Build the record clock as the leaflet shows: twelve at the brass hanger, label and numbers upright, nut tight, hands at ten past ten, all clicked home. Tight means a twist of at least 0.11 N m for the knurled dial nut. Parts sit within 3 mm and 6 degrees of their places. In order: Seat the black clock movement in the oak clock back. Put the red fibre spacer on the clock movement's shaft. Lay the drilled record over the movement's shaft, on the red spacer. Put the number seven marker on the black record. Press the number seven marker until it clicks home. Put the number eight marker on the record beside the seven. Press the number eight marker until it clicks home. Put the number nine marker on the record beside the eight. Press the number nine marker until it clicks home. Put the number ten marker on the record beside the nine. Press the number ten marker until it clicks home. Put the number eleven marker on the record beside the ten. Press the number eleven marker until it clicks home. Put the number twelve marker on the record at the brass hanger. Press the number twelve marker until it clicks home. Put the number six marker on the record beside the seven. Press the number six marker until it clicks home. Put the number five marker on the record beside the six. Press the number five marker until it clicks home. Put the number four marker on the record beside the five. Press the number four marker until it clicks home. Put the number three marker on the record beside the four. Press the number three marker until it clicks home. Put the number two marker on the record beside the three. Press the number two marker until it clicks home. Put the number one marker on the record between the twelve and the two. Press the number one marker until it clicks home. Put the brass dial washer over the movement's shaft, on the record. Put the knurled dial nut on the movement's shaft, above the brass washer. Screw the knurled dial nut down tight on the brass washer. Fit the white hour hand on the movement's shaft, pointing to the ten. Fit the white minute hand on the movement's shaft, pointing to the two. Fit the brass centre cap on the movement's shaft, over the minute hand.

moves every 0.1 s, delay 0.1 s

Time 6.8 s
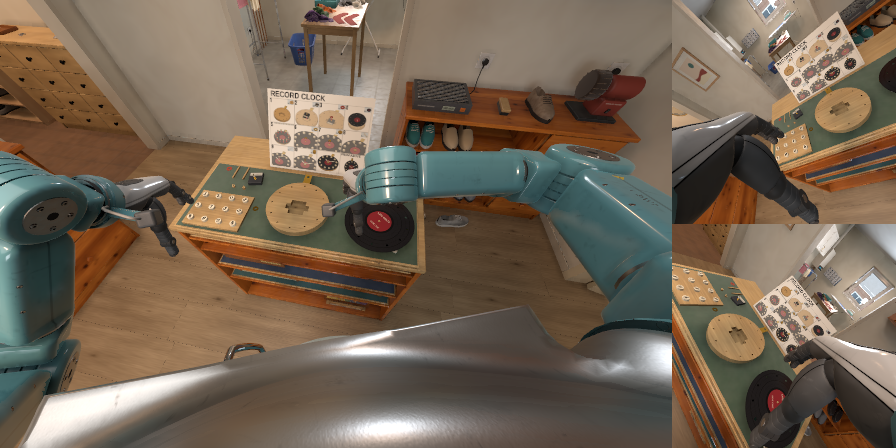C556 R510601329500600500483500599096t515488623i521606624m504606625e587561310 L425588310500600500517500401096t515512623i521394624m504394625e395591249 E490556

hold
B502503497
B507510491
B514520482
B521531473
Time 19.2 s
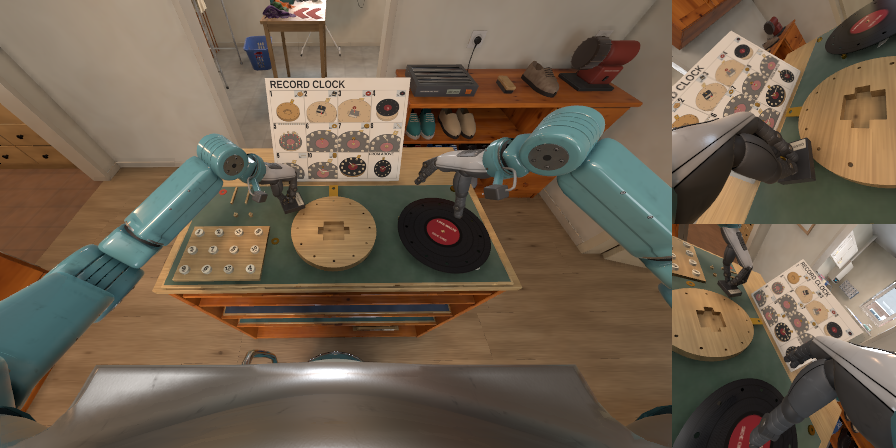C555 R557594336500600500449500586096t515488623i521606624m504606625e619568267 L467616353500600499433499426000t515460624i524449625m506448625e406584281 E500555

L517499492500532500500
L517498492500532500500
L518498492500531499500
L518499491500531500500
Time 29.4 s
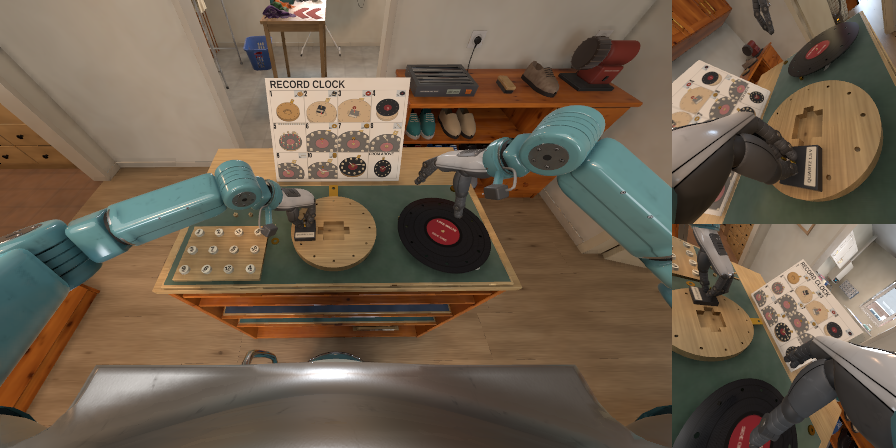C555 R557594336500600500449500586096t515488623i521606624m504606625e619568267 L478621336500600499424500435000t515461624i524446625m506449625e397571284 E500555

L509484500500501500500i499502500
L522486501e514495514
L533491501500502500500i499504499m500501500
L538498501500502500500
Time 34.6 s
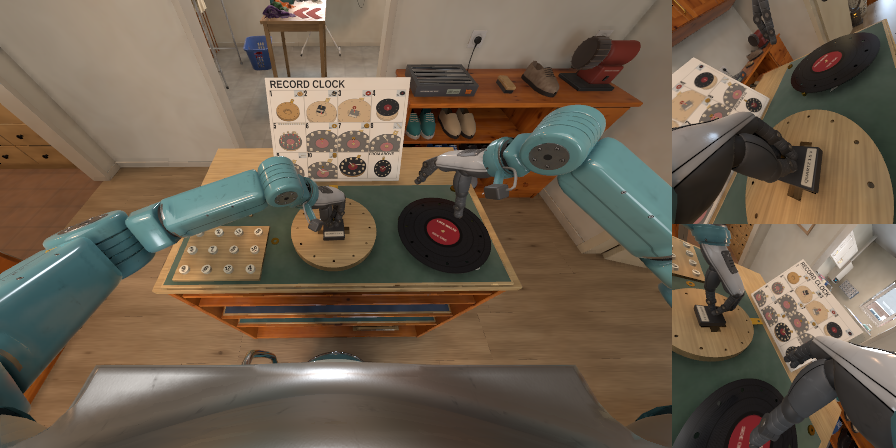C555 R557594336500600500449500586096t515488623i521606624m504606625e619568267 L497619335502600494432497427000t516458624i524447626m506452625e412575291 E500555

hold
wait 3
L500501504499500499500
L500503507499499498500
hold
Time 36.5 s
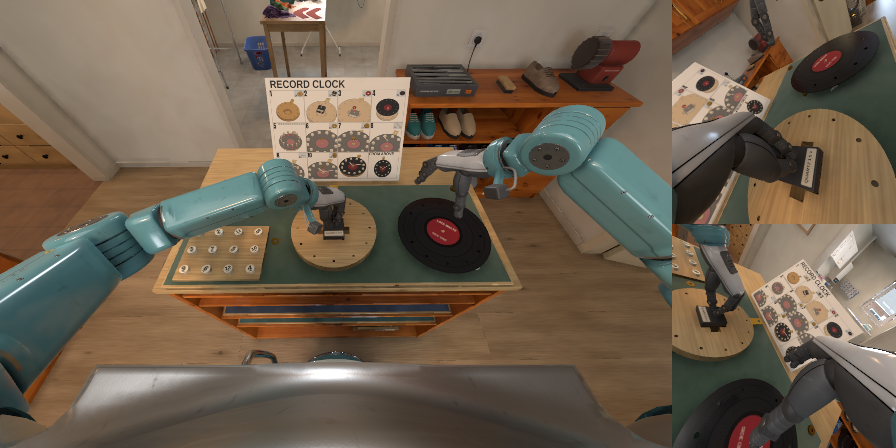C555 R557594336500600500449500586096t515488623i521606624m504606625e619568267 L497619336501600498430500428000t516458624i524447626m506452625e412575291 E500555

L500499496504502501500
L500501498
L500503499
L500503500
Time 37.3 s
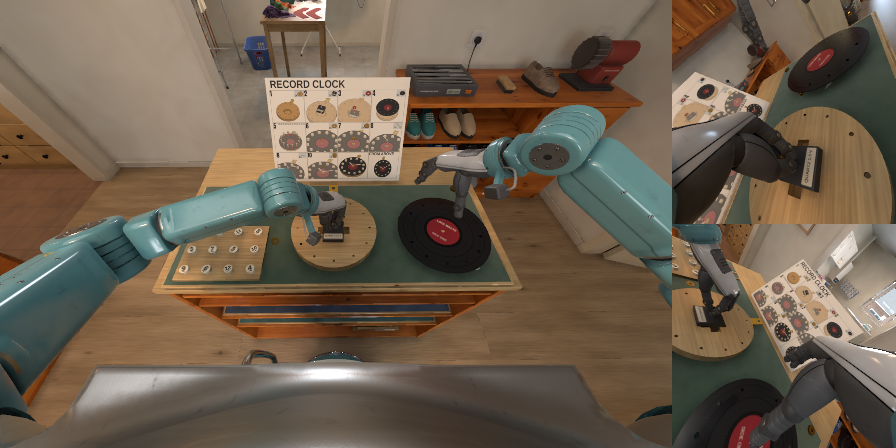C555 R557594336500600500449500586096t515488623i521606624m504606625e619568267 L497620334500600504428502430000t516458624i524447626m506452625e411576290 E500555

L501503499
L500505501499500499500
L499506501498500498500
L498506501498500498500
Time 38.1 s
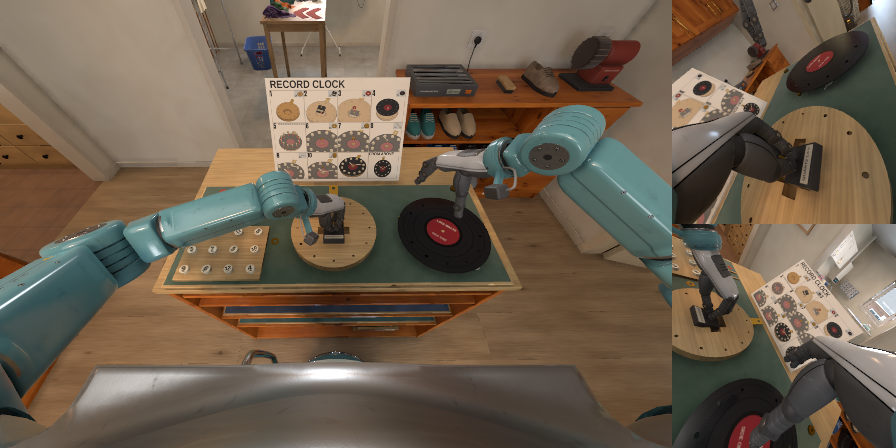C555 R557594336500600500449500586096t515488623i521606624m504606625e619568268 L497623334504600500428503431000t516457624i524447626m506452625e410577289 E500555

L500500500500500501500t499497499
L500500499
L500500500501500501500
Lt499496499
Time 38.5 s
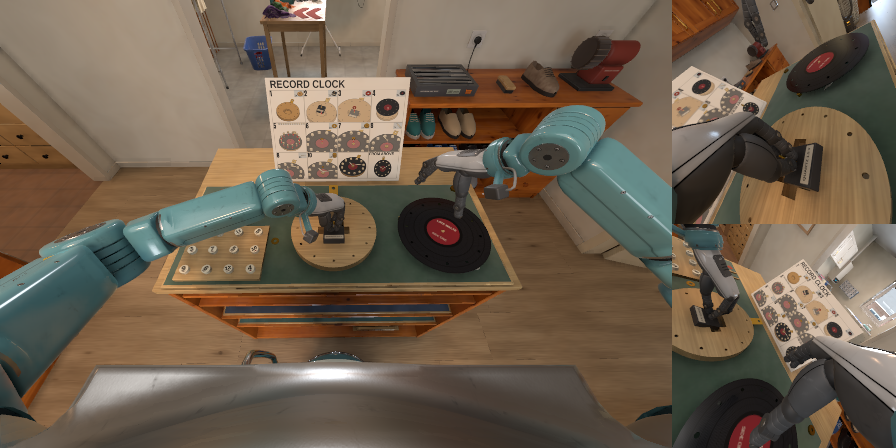C555 R557594336500600500449500586096t515488623i521606624m504606625e619568267 L497623334504600499428503431000t517457624i524447626m506452625e410577289 E500555

hold
L500501500
L500500499t499497499
L500497499t499498499
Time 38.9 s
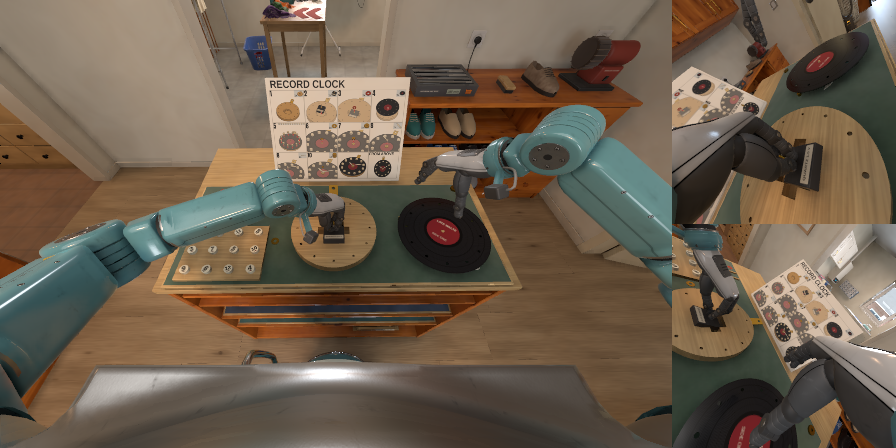C555 R557594336500600500449500586096t515488623i521606624m504606625e619568267 L497623334504600500428503431000t517457624i524447626m506452625e410577289 E500555

L500495499
L500493500
L500492500
L500492500m500499499
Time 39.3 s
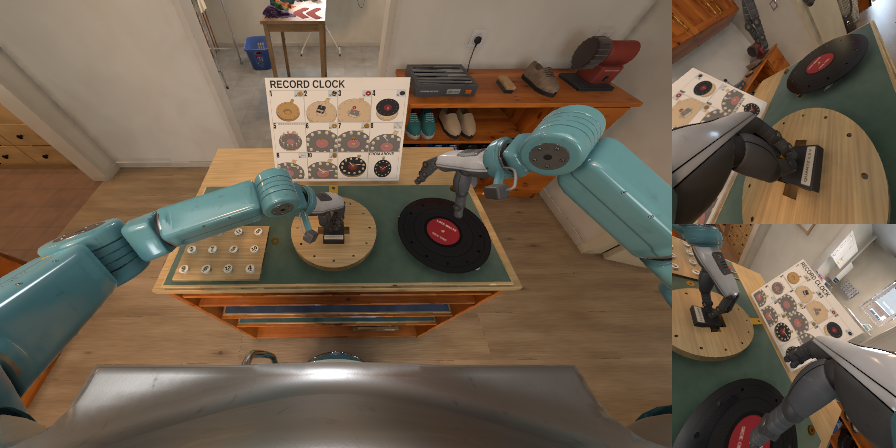C555 R557594336500600500449500586096t515488623i521606624m504606625e619568267 L497621334504600500428503431000t517457624i524447626m506453625e410577289 E500555

L500494500
hold
hold
hold
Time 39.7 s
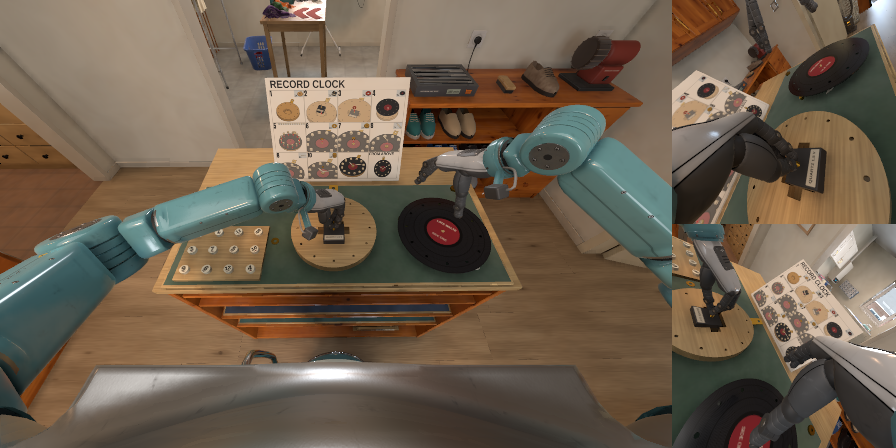C555 R557594336500600500449500586096t515488623i521606624m504606625e619568267 L497619334504600500428503431000t516457624i524447626m506451624e410576290 E500555

Lt499497499i499502499
hold
hold
Lt499498500
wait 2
L500502504t499498499
L499504507499499499500
L499503506
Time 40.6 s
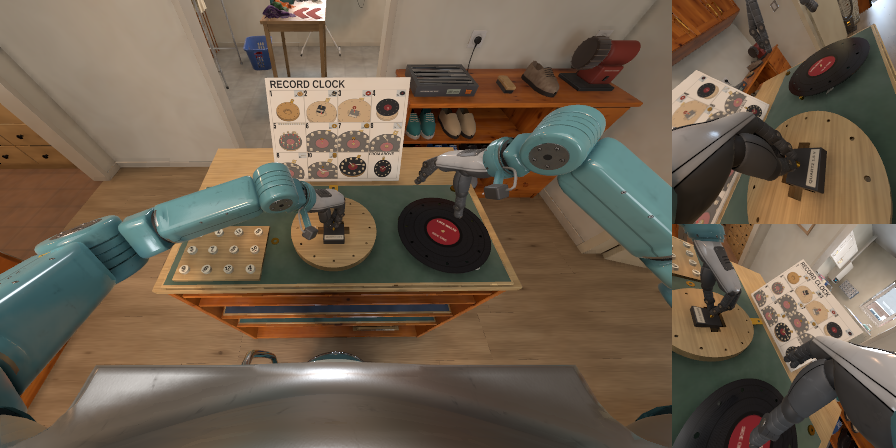C555 R557594336500600500449500586096t515488623i521606624m504606625e619568268 L497619335504600500428503431000t516456624i524447625m506451625e410576290 E500555

L500501502499500500500
hold
hold
hold
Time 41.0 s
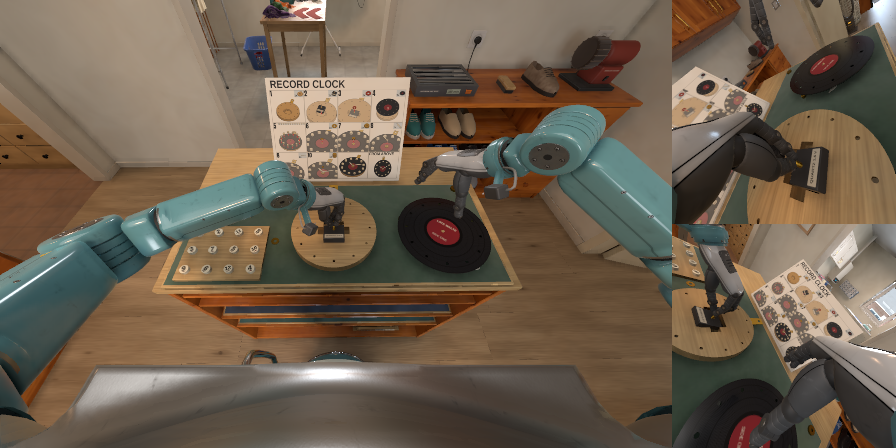C555 R557594336500600500449500586096t515488623i521606624m504606625e619568267 L497620336505600498428502430000t516457623i524447625m506451625e411576290 E500555

Lt499499499
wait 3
L500498500497500500500m500499500
L500495501494501501500t499503500i500498500m500495501
L500494503491502501500t499512501i501490501m500487501
L501496504487503501500t499517501i501487501m500486501
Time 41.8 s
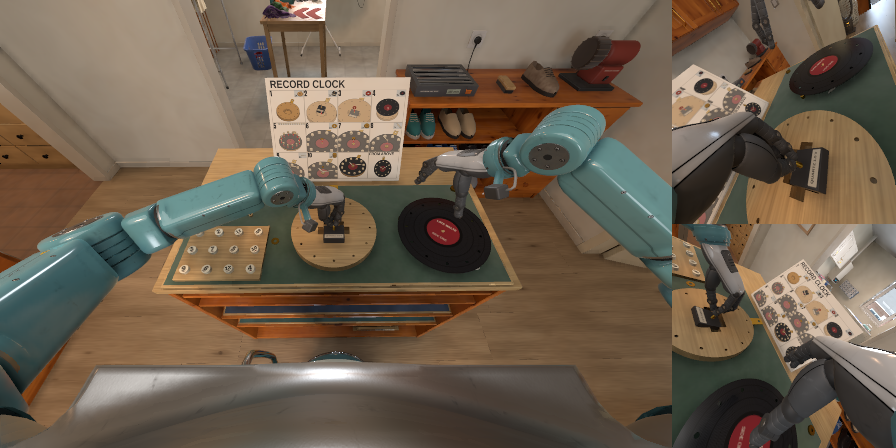C555 R557594336500600500449500586096t515488623i521606624m504606625e619568268 L497619336504600494428499431000t516457623i524447625m506450625e411575291 E500555

L501500506485503502500i500488500m501487500
L502503506485503502500
L502505504488502501500
L501506502492502501500
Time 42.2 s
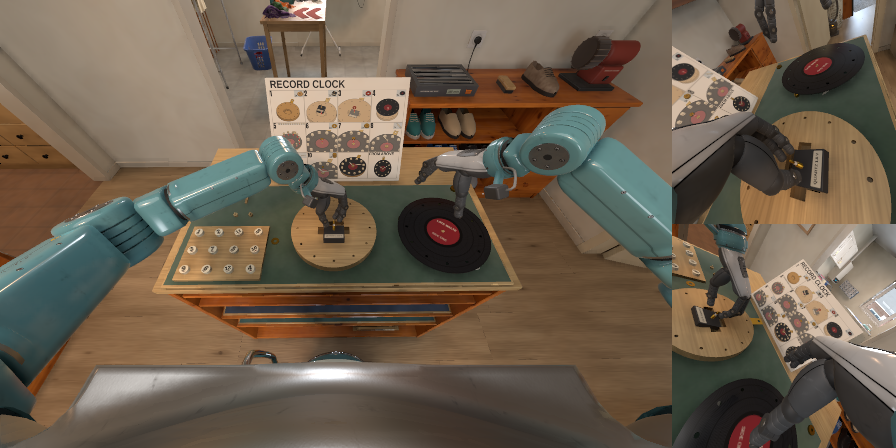C555 R557594336500600500449500586096t515488623i521606624m504606625e619568267 L497619337501597474425484436025t515473624i524433626m506434625e417571296 E500555

L500506500496501500500
L500507498
L500507497500500500500
L500507498
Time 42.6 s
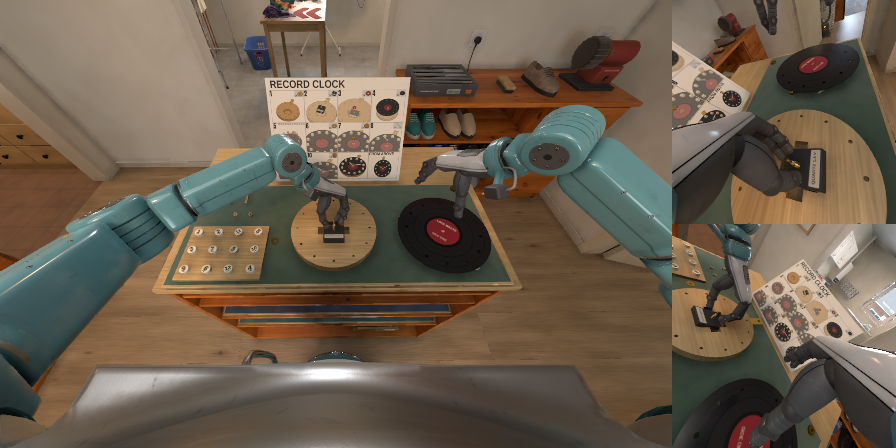C555 R557594336500600500449500586096t515488623i521606624m504606625e619568267 L498621337501594467424479438027t515474624i524432626m507433625e420572296 E500555

L500506498
L500506498
hold
hold
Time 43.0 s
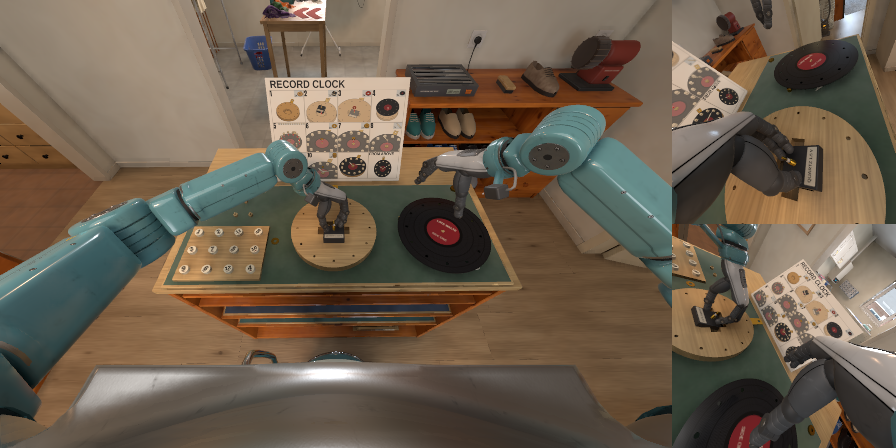C555 R557594336500600500449500586096t515488623i521606624m504606625e619568267 L498624336500594467424478438027t515474624i524432626m507433625e420573296 E500555

hold
Lt500496500i500506500m500505500
hold
Lt500496500i500506500m500505500
Lt500496500i500506500m500505500
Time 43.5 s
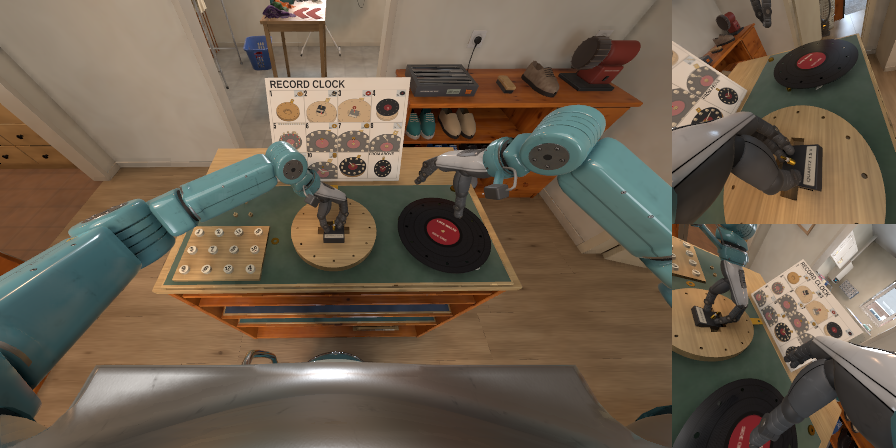C555 R557594336500600500449500586096t515488623i521606624m504606625e619568267 L497624336500594467424478438020t515472624i524437626m507436625e420573296 E500555

Li500506500m500505500
Lt500496500i500506500m500505500
Lt500496500i500507499m500505500
Lt500496500i500506499m500505500
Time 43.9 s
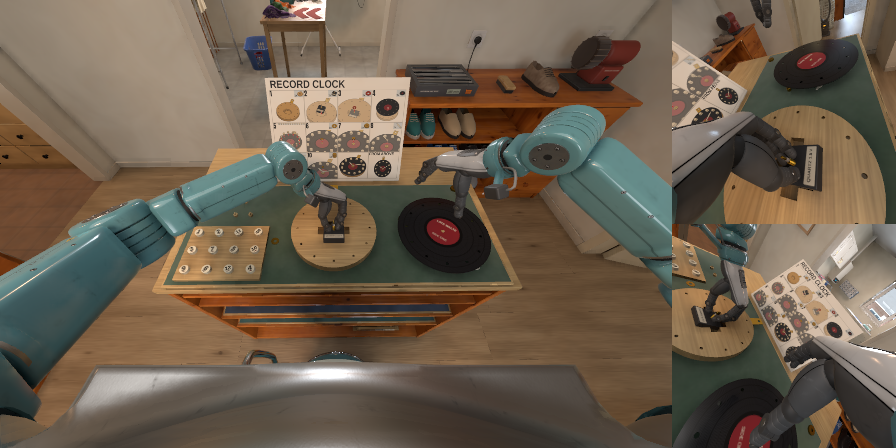C555 R557594336500600500449500586096t515488623i521606624m504606625e619568267 L497624336500594467424479438010t515467624i524443626m507442625e420573296 E500555

Lt500496500i500502500m500505500
Lt500496500i499500500m500504500
Lt499496500
Lt499496500
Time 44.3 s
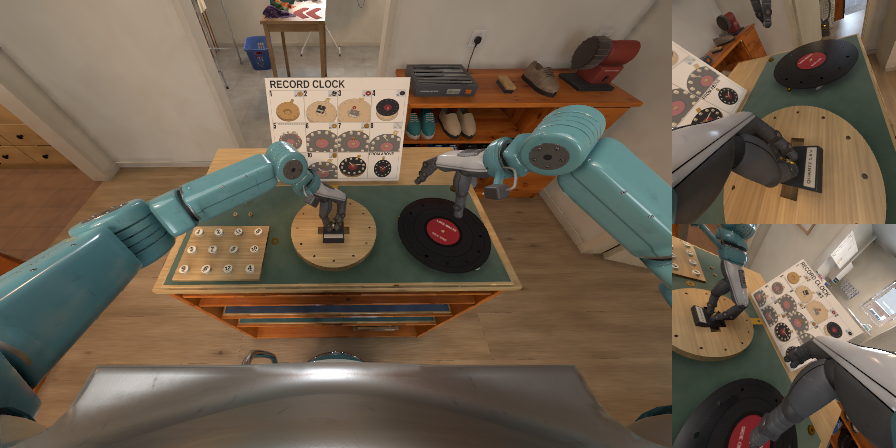C555 R557594336500600500449500586096t515488623i521606624m504606625e619568267 L498624336500594467424479438001t516463624i524447626m507448626e420573296 E500555

Lt500498499i499503499m499502499
L500501500t501496498i499505498m499504498
hold
Lt500496499i499504499
Lm501500500
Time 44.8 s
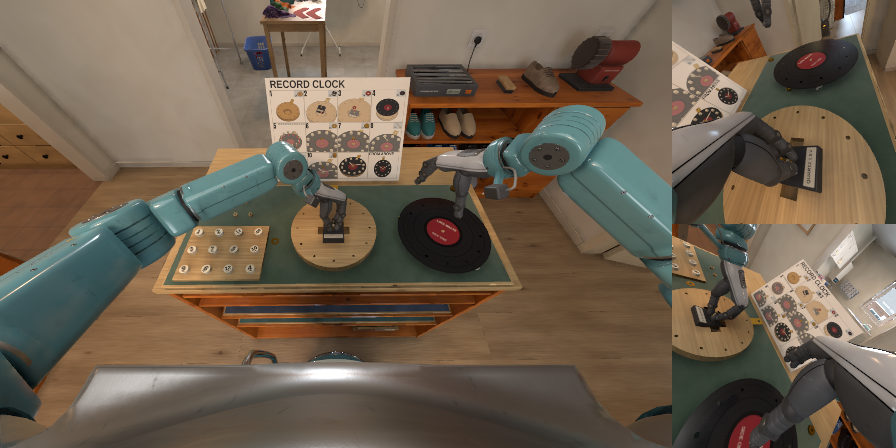C555 R557594336500600500449500586096t515488623i521606624m504606625e619568268 L498624336500594467424479438000t515461624i524447626m506451625e420573296 E500555

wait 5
L500499499502500500500
L500497499505500500500
L500495499508500500500
L500494499510500500500
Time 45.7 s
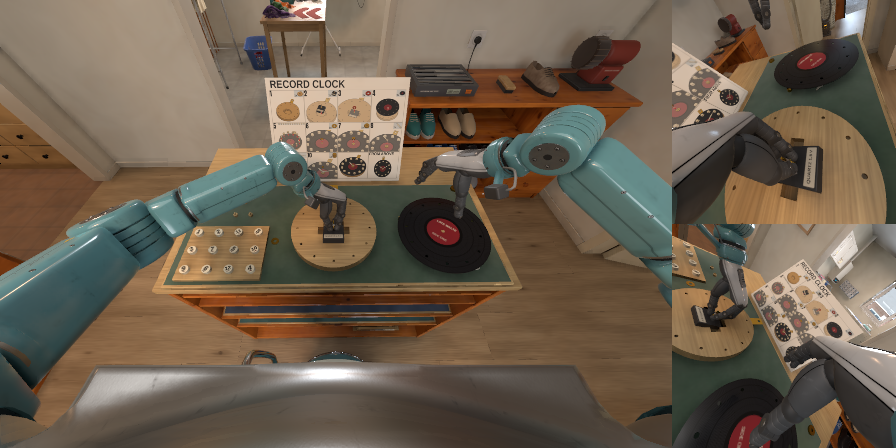C555 R557594336500600500449500586096t515488623i521606624m504606625e619568267 L498623336500595470424481438000t515461624i524447626m507450625e419573295 E500555

L500494499513500501500m499500500
L500495499514500501500e489498497
L500496499513500500500i499505498
L500495500511500500500t500495498m500501500
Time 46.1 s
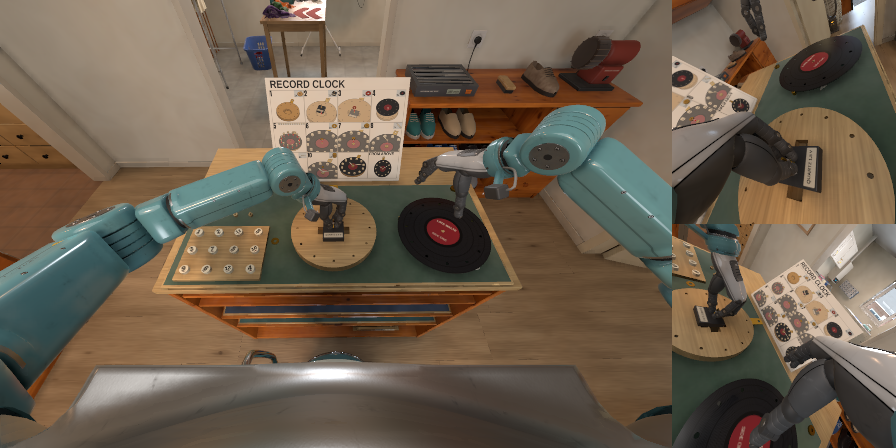C555 R557594336500600500449500586096t515488623i521606624m504606625e619568267 L498621336499599487425491435000t515461624i524447626m506450625e415573294 E500555

L500497500508500500500t501497499i500503499
L500498500505501500500
hold
Li499503499
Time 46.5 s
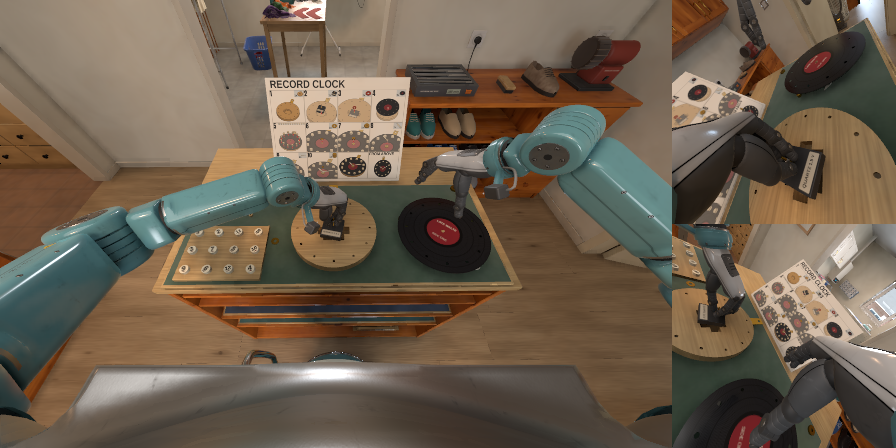C555 R557594336500600500449500586096t515488623i521606624m504606625e619568267 L498620337500600500424499435000t515461624i524448626m506450625e412574292 E500555

hold
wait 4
L500500500501498500500
L500500500501496500500
L500499499502494500500
